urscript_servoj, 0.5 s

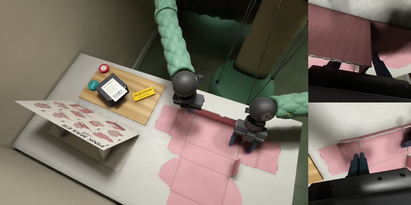R joints 39 32 -53 88 58 -88 32, 774 -159 906, -7 16 -98, -15 97 17, 3. L joints 37 28 -67 90 19 -72 70, 779 88 818, 45 7 -89, -16 99 0, 70. Torso joints 930. Base. Camera 1110 -48 1671, -34 -31 -89, -53 84 -9
servoj([0.6874, 0.5552, -0.9315, 1.5351, 1.0135, -1.5383, 0.5670]) # right
rq_move(248) # right
servoj([0.6404, 0.4837, -1.1754, 1.5675, 0.3273, -1.2617, 1.2178]) # left
rq_move(92) # left
set_torso([0.930])
set_base([0.000, 0.000, 0.0000])

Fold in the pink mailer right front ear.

servoj([0.5177, 0.6724, -0.8430, 1.6386, 1.1478, -1.3570, 0.4797]) # right
rq_move(255) # right
servoj([0.6327, 0.4762, -1.1821, 1.5421, 0.2993, -1.2320, 1.2284]) # left
set_base([0.000, 0.000, 0.0003])
